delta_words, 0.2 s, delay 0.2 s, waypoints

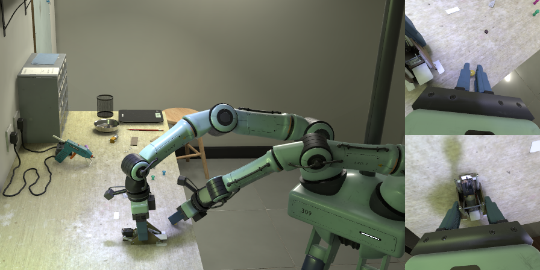R -134 871 1364, 9 99 10, -15 -8 99, 55. L -38 885 1466, -58 72 39, 55 -1 83, 16. Camera 907, 2 37 93, 100 -6 0

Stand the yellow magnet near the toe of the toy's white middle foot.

R down 1 close 3 L right 0 tipaway 0 close 6
